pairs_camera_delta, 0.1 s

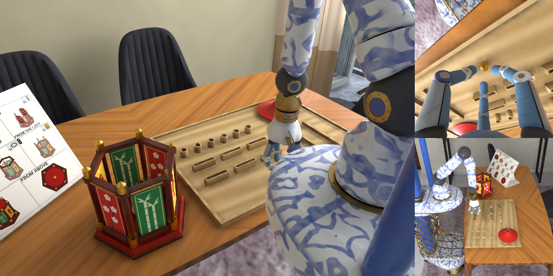R 200 70 896, 1 82 57, -88 -27 40, 31, tips 0 -24 147, 20 12 147, -21 12 146. Base. Camera 1366, -1 -82 -57

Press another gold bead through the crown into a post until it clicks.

position x=+0 y=+1 z=+0 grip=-1 thumb thumb_x=+0 thumb_y=+0 thumb_z=+0 index index_x=+0 index_y=+0 index_z=+0 middle middle_x=+1 middle_y=+0 middle_z=+0 | base forward=+0 left=+0 turn_left=+0.0
